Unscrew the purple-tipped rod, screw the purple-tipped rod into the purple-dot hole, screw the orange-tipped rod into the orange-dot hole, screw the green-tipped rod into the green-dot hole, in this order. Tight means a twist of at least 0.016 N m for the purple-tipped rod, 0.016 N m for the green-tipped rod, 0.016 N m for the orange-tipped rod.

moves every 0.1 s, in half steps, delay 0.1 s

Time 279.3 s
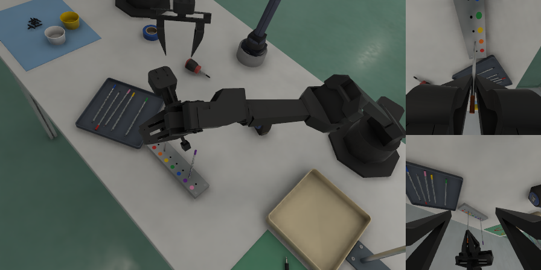C557 R500640396503586449600499503066 L496650345474587543415501447004

L496392499497462520509
L496384499496426522500
L496390499497394520500
L498430499502374514500
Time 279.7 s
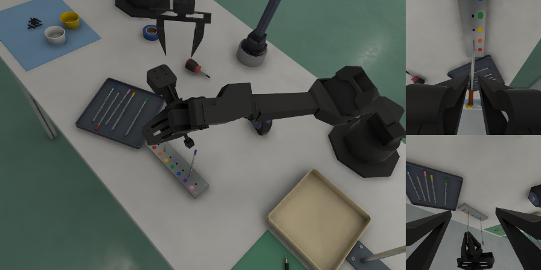C557 R500640396503586449600499503066 L496646344466586538425500433013

L500462497504366511500
L501478496504368508500
L500482497502372507500
L497498498498374503500
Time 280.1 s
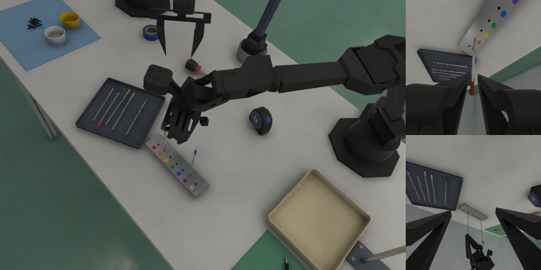C557 R500640396503586449600499503066 L495647343450587503499502400013

L495512496496372499500
L495516494494368498500
L497514490494368498500
L502482491493388502500
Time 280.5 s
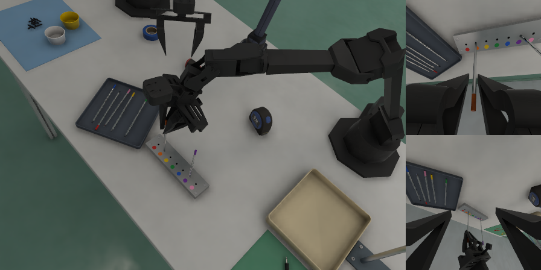C557 R500640396503586449600499503066 L495651342463588470566502425013

L505456494494414508500
L504452498496448509500
L501460498
hold
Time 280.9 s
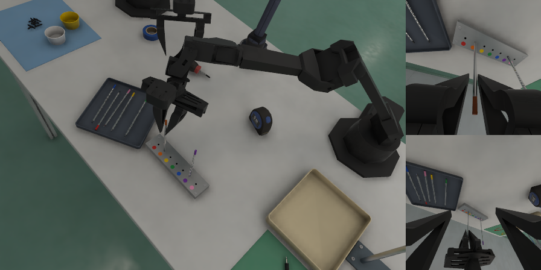C557 R500640396503586449600499503066 L496649341480587454592502462013

hold
L497460498500514507487
L496444495500532510500
L495436496499564512500
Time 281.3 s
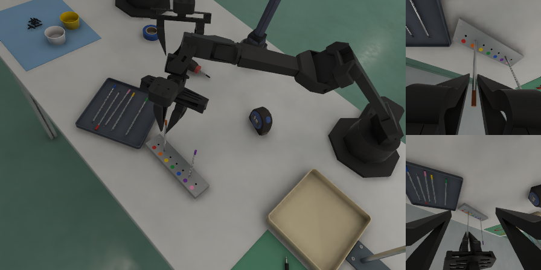C557 R500640396503586449600499503066 L496649341480586454592500461004

L493432500499590514500
L493432502496608515500
L493432502496614515500
L494432501495614516500
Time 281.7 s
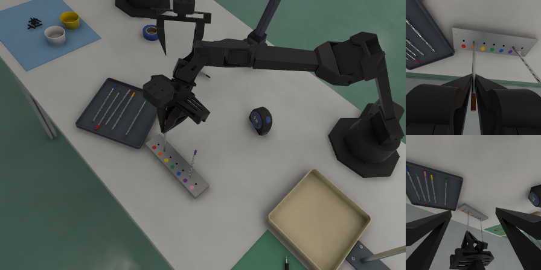C557 R500640396503586449600499503066 L496649342462587469563500422003

L496434502496612515500
L497450500498612513500
L496464499500610510500
L497468500501612508500
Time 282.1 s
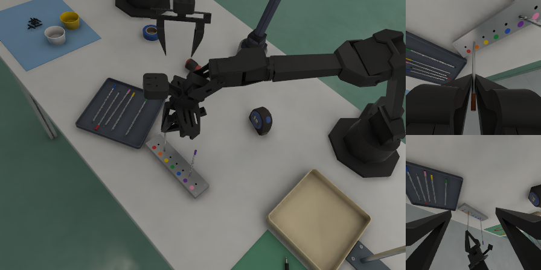C557 R500640396503586449600499503066 L495649343451587498503499400003

L497468500502612507500
L497468500502614507500
L500468500502610507500
L501466498502594507500
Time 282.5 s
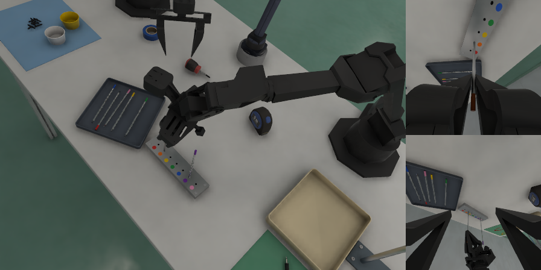C557 R500640396503586449600499503066 L496649344457587524450499414003

L501466496501572508500
L499466494501544508500
hold
hold
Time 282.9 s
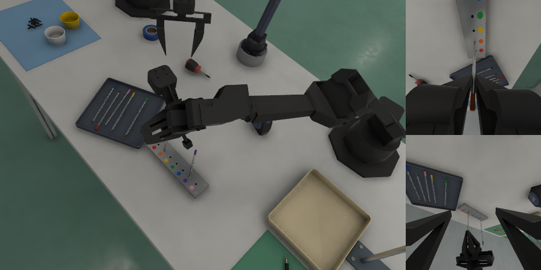C557 R500640396503586449600499503066 L496649345473587542416500446003

hold
L498430493499484514510
L498398493497462520500
L496392492497424520500
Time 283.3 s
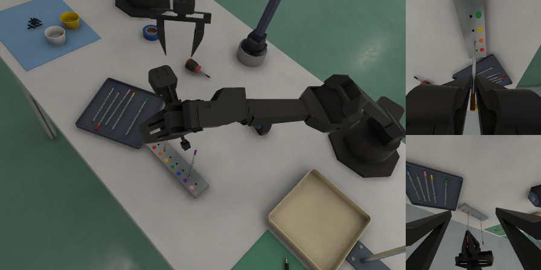C557 R500640396503586449600499503066 L496649345473586543415501447005

L495396494498394519500
L496428499502374514500
L498458499503366510500
L498474499503368510500
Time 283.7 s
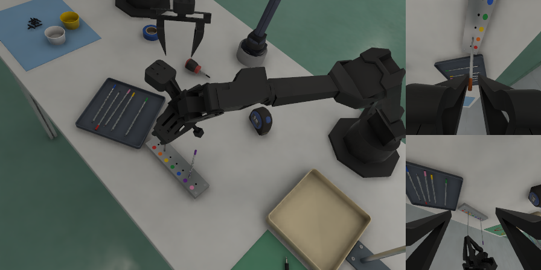C557 R500640396503586449600499503066 L495644343453586520461500408013

L498482499501372508500
L494498498499374504500
L492510497496372499500
L493516492494368498500
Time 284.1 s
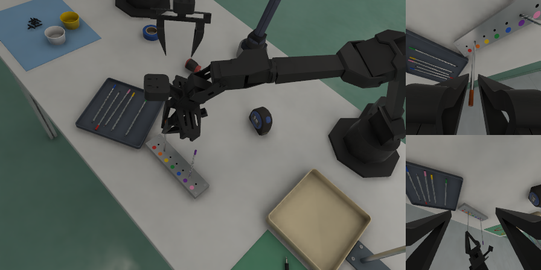C557 R500640396503586449600499503066 L495648342451587490525503403013

L499512492494368498500
L502482494493388502500
L504454498494414508500
L503452500496448509500
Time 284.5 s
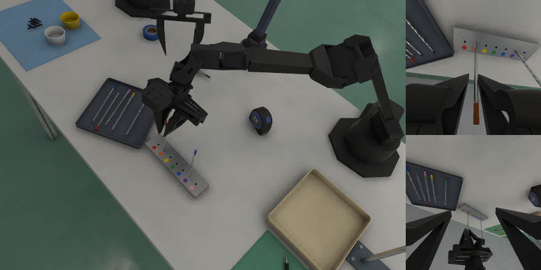C557 R500640396503586449600499503066 L495651341475587458586501449013

hold
hold
L498478499499496504500
hold
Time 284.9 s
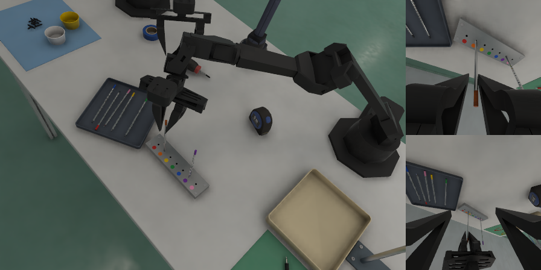C557 R500640396503586449600499503066 L496648341480586453593502463013

hold
L498460499500512507487
L498444499500532510500
L497436500499562512500
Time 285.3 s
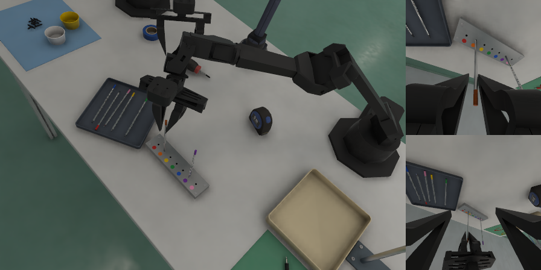C557 R500640396503586449600499503066 L496650341481587454592500462009

L492422504501590516500
L492422507500608517500
L494422508498616519500
L497424508498614519500
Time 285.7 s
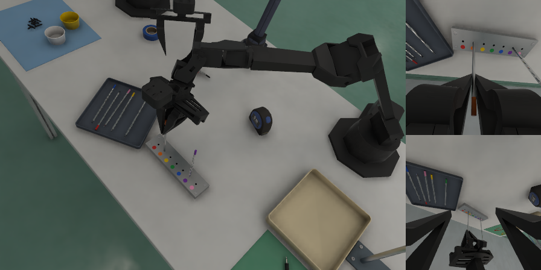C557 R500640396503586449600499503066 L496650341466588466570499428003

L498426506497612518500
L496442505499612514500
L495456506500612510500
L495460506501612508500
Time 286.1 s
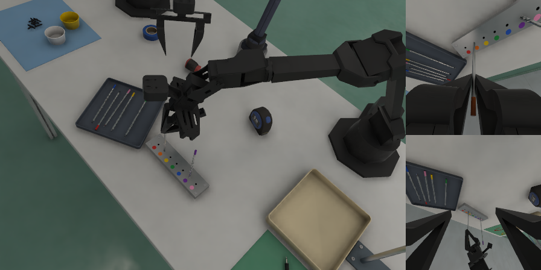C557 R500640396503586449600499503066 L495650343451587497504499400003

L496460505501614508500
L499460504504614508500
L499460504504612508500
L500458500503594510500
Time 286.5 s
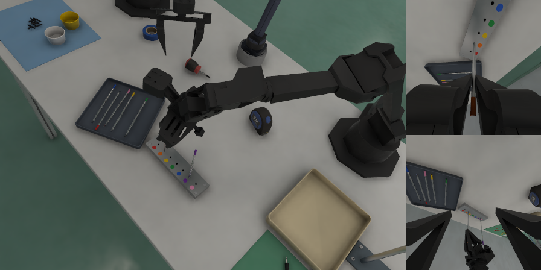C557 R500640396503586449600499503066 L496650344460587527443500418003

L501458498503572510500
L501458496503544510500
hold
hold
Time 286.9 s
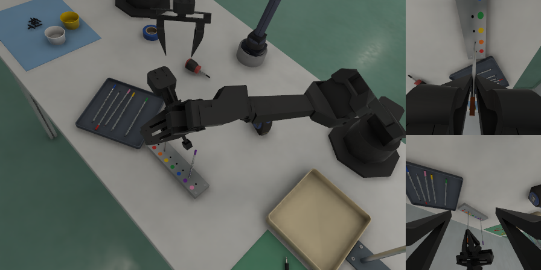C557 R500640396503586449600499503066 L496650345473587542416501445004

hold
L494422495498484516510
L491390496496462519509
L492380494497424520500
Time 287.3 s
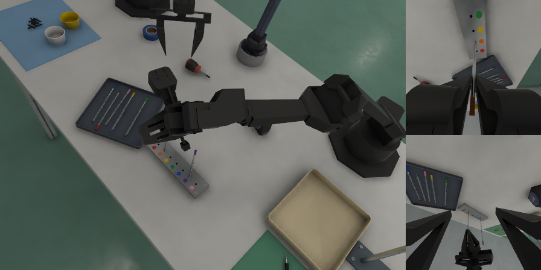C557 R500640396503586449600499503066 L496650345473586543417501444012

L495388496498394519500
L500424497501374516500
L501454496503366512500
L501474498503368510500
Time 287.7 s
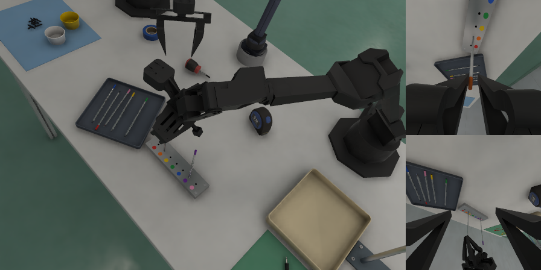C557 R500640396503586449600499503066 L495643343455586524453500412013

L500484500501374508500
L497498500498374503500
L496510499496372499500
L495514496494368498500
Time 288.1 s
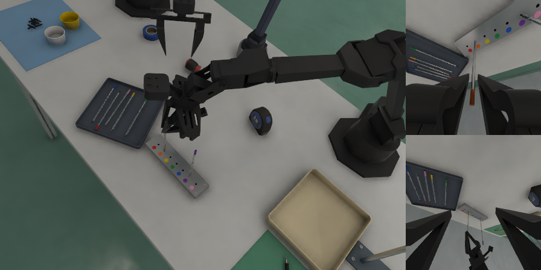C557 R500640396503586449600499503066 L495648343451587490525503403013

L500512493494368498500
L503484492495388504500
L508458493494414508500
L505456496496448509500
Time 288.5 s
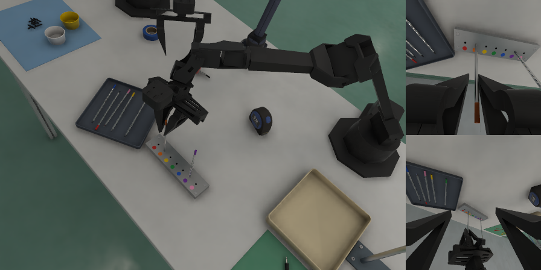C557 R500640396503586449600499503066 L496651342475587458586501449013

L502462497
hold
L498478499499496504500
hold
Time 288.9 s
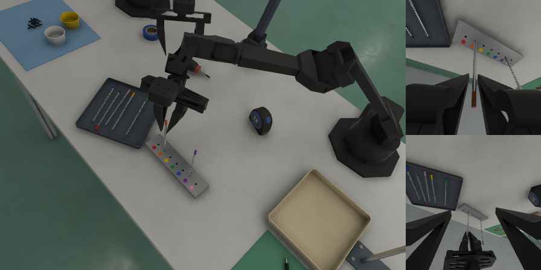C557 R500640396503586449600499503066 L496648341480586454593502464012

L497478500499500504487
L496462499500514507500
L494446498500532510500
L491442498499562512500
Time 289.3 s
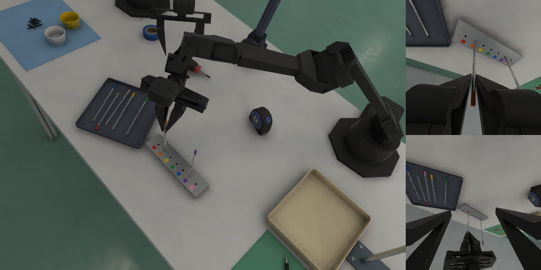C557 R500640396503586449600499503066 L497648341480586454592501461004

L492442501500588513500
L492442501498606513500
L493442502498614516500
L495440504496616515500
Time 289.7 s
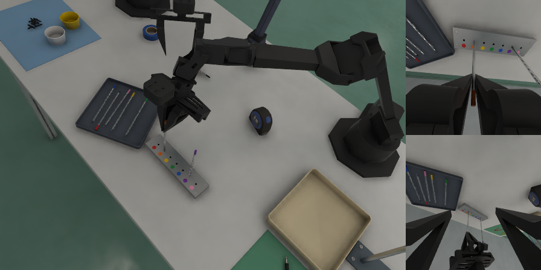C557 R500640396503586449600499503066 L496648342462587468564500423004

L496444502496614515500
L496458502499612512500
L496474499501610508500
L496476499501612508500
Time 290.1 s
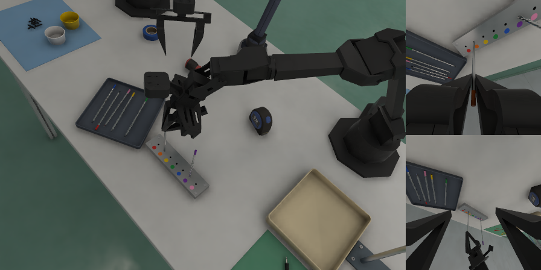C557 R500640396503586449600499503066 L495648343451587493512499401004

L497476500502612507500
L497476500502614507500
L499474502501612506500
L500474500502594507500
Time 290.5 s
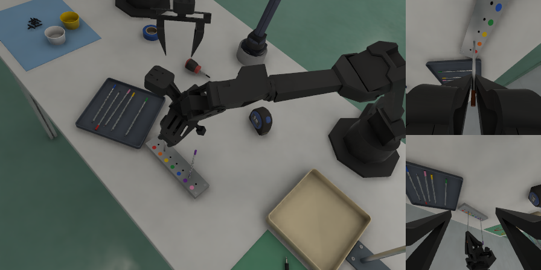C557 R500640396503586449600499503066 L496648344458587528443499418004

L501474498502572507500
L500474497502544507500
hold
hold
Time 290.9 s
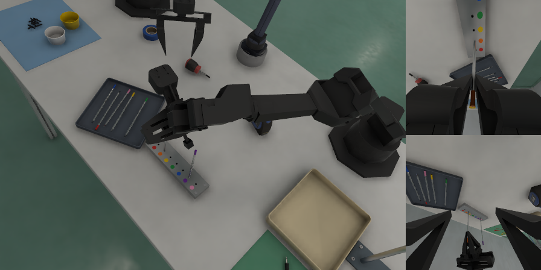C557 R500640396503586449600499503066 L496648345471586542417500444003

hold
L498436499498484513510
L498406499497462518509
L497396498497424518500
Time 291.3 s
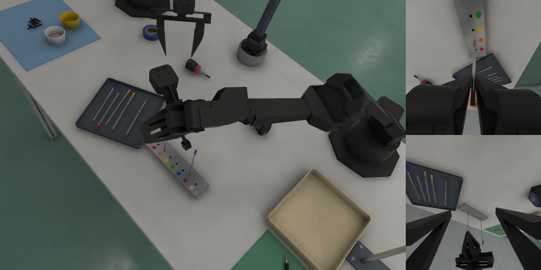C557 R500640396503586449600499503066 L496649345472586543417501444011

L494396498498394519500
L497430498501374516500
L498462496503366510500
L500476497503370510500
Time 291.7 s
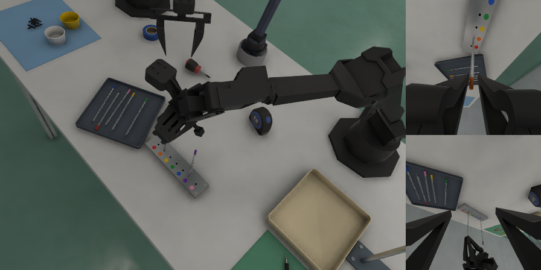C557 R500640396503586449600499503066 L495643343454586524453500412012

L497480498502374507500
L492496497498376503500
L491510496496372499500
L492518494494366498500
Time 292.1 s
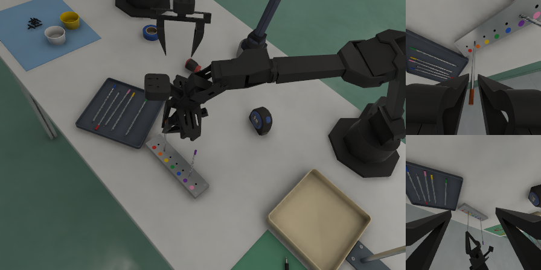C557 R500640396503586449600499503066 L495647342452587486534503406012

L498514493494366498500
L504480495493386502500
L506456499494414508500
L504452501496448509500
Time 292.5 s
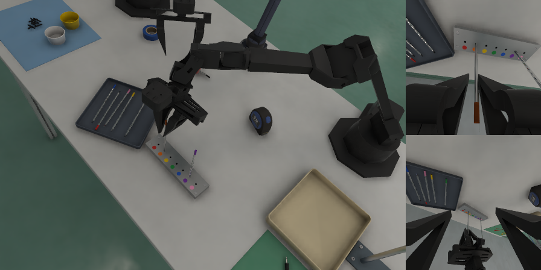C557 R500640396503586449600499503066 L495651341475587458586501450012

hold
hold
L498478499
hold
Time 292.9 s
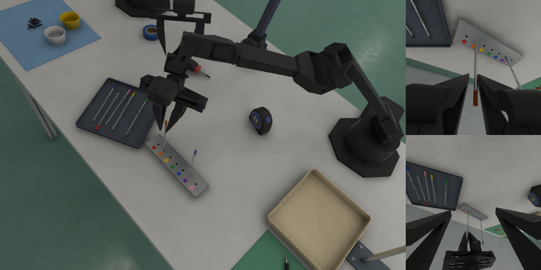C557 R500640396503586449600499503066 L496648342480586453593502464012

L497476500499502504487
L498460499500514507500
L500444497500532510500
L495438504500564513500
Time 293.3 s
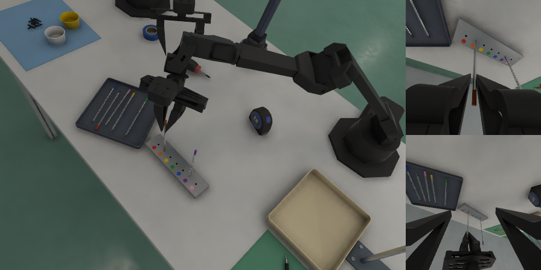C557 R500640396503586449600499503066 L496648341481586453593500463004

L494438505500590513500
L495438506499608514500
L497438508498614516500
L498438506498614516500
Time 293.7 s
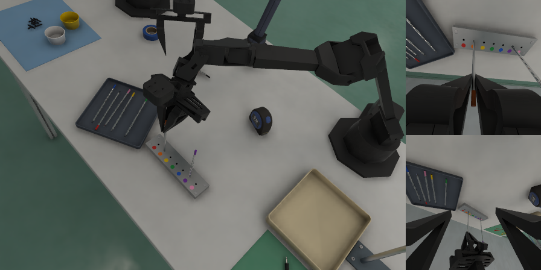C557 R500640396503586449600499503066 L496648342465587465570500428004

L499440504496612515500
L499456504499610512500
L498470503500610507500
L498474503501612506500
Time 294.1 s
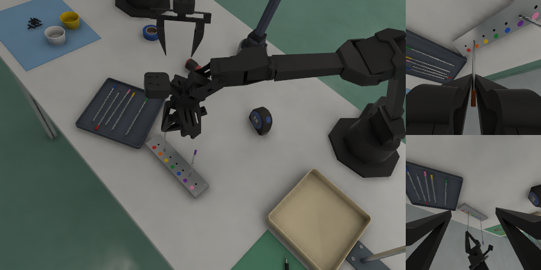C557 R500640396503586449600499503066 L495648343450586497504499400004

L498474503502614504500
L499472502502614504500
L500472503502612507500
L503472500502594507500
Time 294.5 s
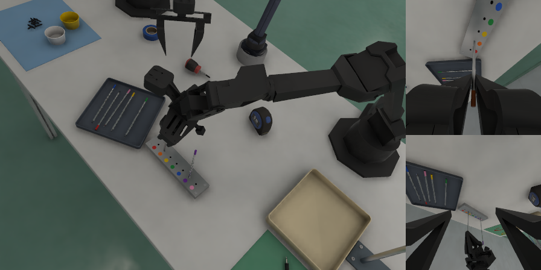C557 R500640396503586449600499503066 L496648344459587527444499417003

L502472497502572507500
L502472494502544507500
hold
hold
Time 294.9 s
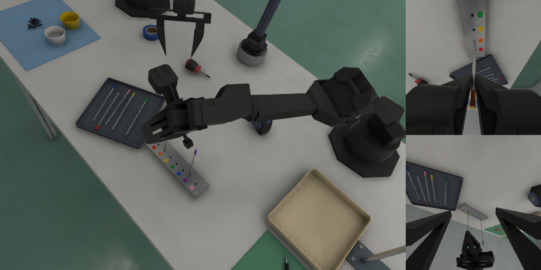C557 R500640396503586449600499503066 L496648345471586542417500444003

L498438493497486510510
L496408495495464516509
L496402492497428518500
L496402495498398519500
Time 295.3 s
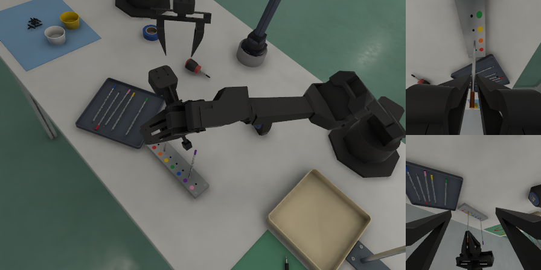C557 R500640396503586449600499503066 L496648344469586540422500438012

L498428496501378516500
L501456496503370510500
L500472497503372510500
L500478497501376508500
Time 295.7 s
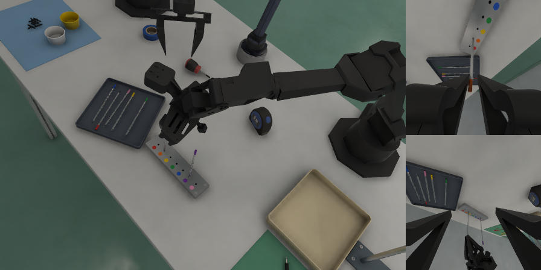C557 R500640396503586449600499503066 L496645342451586512478501403012

L497484498500380507500
L495488496498384503500
L495482496496402505500
L495484496496422505500
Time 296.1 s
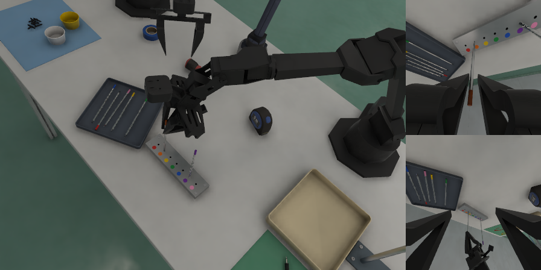C557 R500640396503586449600499503066 L496647342454587480545503411012

L495478496495452506500
hold
L494478498496490505500
L496480499
